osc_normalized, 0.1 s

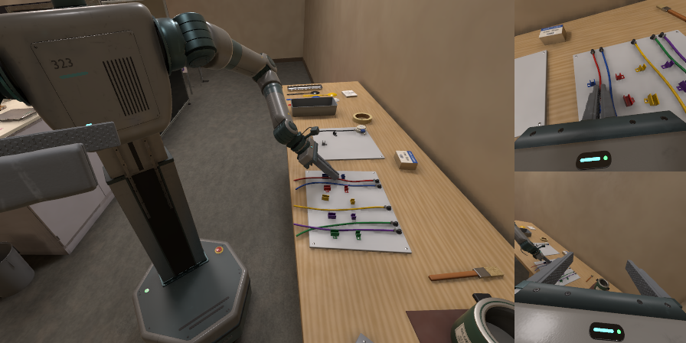R 580 -33 1333, 15 99 -7, 95 -12 28, 128. L 306 614 832, 54 50 -68, 68 -73 0, 5. Camera 785 -9 1418, -70 41 -59, 55 83 -7

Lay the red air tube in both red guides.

[0.000, 0.000, 0.000, 0.000, 0.000, 0.000, -1.00, 0.074, -0.034, 0.040, -0.045, 0.046, 0.012, 1.00]
